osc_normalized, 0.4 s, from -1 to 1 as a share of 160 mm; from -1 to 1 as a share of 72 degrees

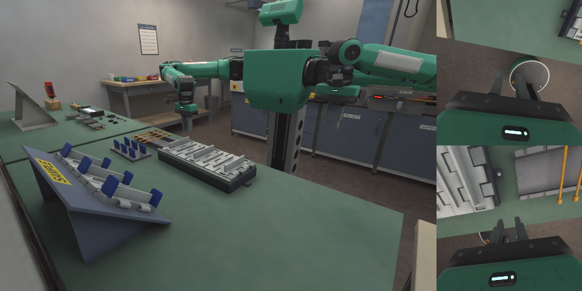R 504 -217 89, 0 0 -100, -1 -100 0, 26. L 417 379 210, 0 -1 -100, 1 -100 1, 26. Base. Camera 1155 556 409, -69 -61 -38, -66 75 0

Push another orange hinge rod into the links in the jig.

[0.020, -0.667, -0.062, 0.000, 0.000, 0.000, 0.53, -0.001, -0.003, 0.001, 0.000, 0.000, 0.000, 0.52, 0.000, 0.000, 0.000]
